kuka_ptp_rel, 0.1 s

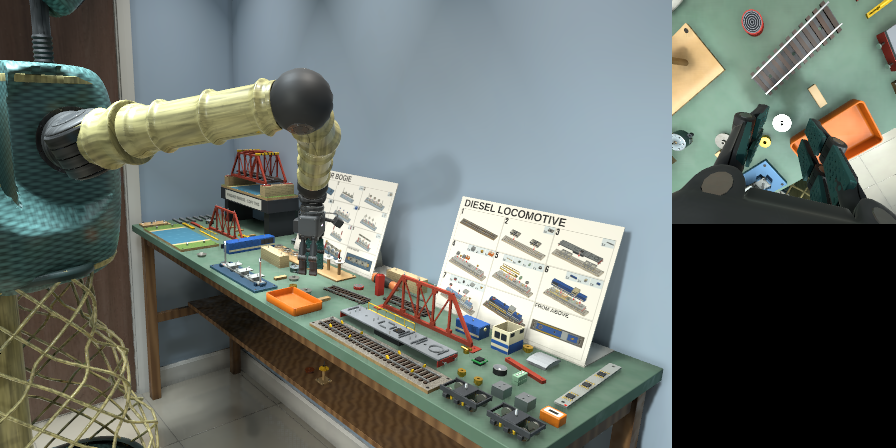R joints 118 61 42 121 90 64 -72, 602 -336 82, 0 0 -100, -81 -59 0, 50. Torso joints 675. Base. Camera -259 -1472 529, 62 75 -22, 77 -64 3

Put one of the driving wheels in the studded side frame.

PTP_REL {A1 -0.98, A2 -0.31, A3 -0.34, A4 -0.32, A5 -0.84, A6 -0.98, A7 0.32}
GRIP(18.0)
